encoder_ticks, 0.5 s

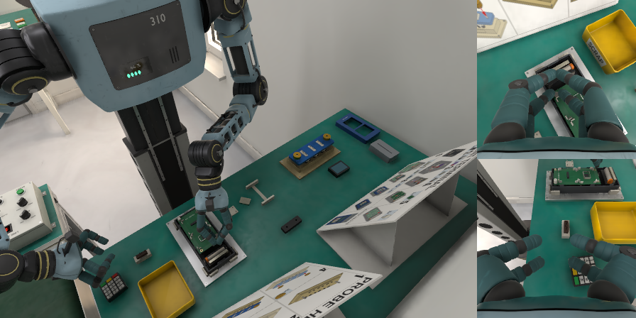R joints -39 46 13 102 100 -75 -17, 253 -291 65, 1 77 -64, 100 -2 0, 34, tips 19 -25 110, 19 25 110, -19 25 109, -19 -25 109. L joints 7 14 -59 107 -6 -66 123, 384 -54 69, 51 -31 -80, -51 -86 0, 0, tips 19 6 130, 19 -7 130, -19 -10 132, -19 11 132. Torso joints 861. Base. Camera 726 -189 741, -57 37 -73, 60 80 -6
1602,2571,2194,3208,3184,1189,1858,34,19,-25,110,19,25,110,-19,25,109,-19,-25,109,2122,2208,1380,3263,1981,1300,3445,0,19,6,130,19,-7,130,-19,-10,132,-19,11,132,861,0,0,2048

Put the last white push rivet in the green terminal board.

1602,2571,2193,3208,3185,1189,1858,34,19,-25,110,19,25,109,-19,25,109,-19,-25,109,2121,2204,1380,3257,1976,1299,3448,0,19,4,129,19,-4,129,-19,-3,129,-19,4,129,860,0,0,2048
